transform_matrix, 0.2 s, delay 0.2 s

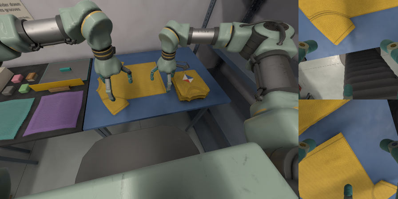R 503 -182 119, 0 0 -100, -50 86 0, 118, tips 0 -68 147, 58 33 147, -58 33 147. L 442 62 196, 0 0 -100, 31 -95 0, 116, tips 0 67 147, 56 -33 146, -56 -32 146. Base. Head -12 54. Camera 98 -15 551, 57 -12 -82, -20 -98 0
right matrix: -0.864 -0.503 0.000 0.503 -0.503 0.864 0.004 -0.182 -0.002 0.004 -1.000 0.119; gripper: 0.118; thumb: 0.000 -0.068 0.147; index: 0.058 0.033 0.147; middle: -0.058 0.033 0.147
left matrix: 0.951 0.308 0.000 0.442 0.308 -0.951 0.002 0.062 0.001 -0.002 -1.000 0.196; gripper: 0.116; thumb: 0.000 0.067 0.147; index: 0.056 -0.033 0.146; middle: -0.056 -0.032 0.146
base: 0.000 0.000 0.000
head: -0.202 0.950

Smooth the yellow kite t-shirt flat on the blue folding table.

right matrix: -0.864 -0.503 -0.001 0.502 -0.503 0.864 0.003 -0.182 -0.001 0.003 -1.000 0.100; gripper: 0.104; thumb: 0.000 -0.060 0.147; index: 0.052 0.030 0.147; middle: -0.052 0.030 0.147
left matrix: 0.868 0.497 -0.003 0.438 0.497 -0.868 0.003 0.067 -0.002 -0.004 -1.000 0.157; gripper: 0.099; thumb: 0.000 0.060 0.147; index: 0.048 -0.027 0.147; middle: -0.048 -0.027 0.147
head: -0.204 0.950
